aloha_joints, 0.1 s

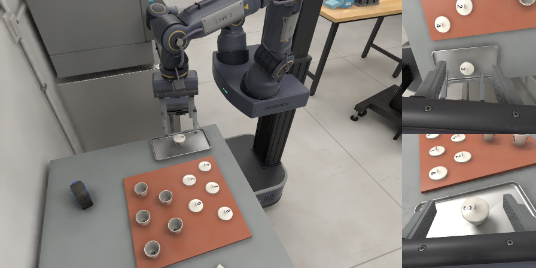R joints -3 84 51 91 52 -13 50, 438 292 59, 17 86 -47, 98 -20 -1, 90. L joints 18 18 6 82 -22 76 -110, 464 389 218, 0 0 -100, 98 -21 0, 60. Torso joints 526. Camera 579 951 684, -22 -69 -69, -95 31 0
[0.320, 0.320, 0.102, 1.430, -0.390, 1.326, -1.921, 0.54, -0.054, 1.465, 0.887, 1.588, 0.907, -0.234, 0.870, 0.82, 0.526]

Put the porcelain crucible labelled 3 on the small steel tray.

[0.320, 0.320, 0.102, 1.430, -0.390, 1.326, -1.921, 0.54, -0.144, 1.355, 0.794, 1.575, 1.054, -0.185, 0.867, 0.82, 0.526]
